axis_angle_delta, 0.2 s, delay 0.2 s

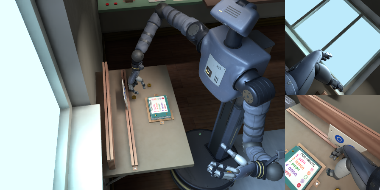R 381 -341 82, -36 37 -85, 92 -2 -40, 37, tips 15 21 124, 24 73 126, 6 73 126, -10 40 66, -21 39 60. L 392 380 443, 48 -87 13, -83 -50 -26, 96, tips 15 12 123, 21 -106 124, 4 -106 125, -13 -107 122, -28 -104 102. Camera 826 687 1313, -27 -60 -75, -90 43 -2

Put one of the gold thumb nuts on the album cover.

right position: 0.9 -0.4 -0.3; rotation: -0.08 -0.42 0.90 17.3; gripper: 3.7; thumb: 0.0 0.0 0.0; index: 0.0 0.0 0.0; middle: 0.0 0.0 0.0; ring: 0.0 0.0 0.0; little: 0.0 0.0 0.0
left position: 0.0 0.0 0.0
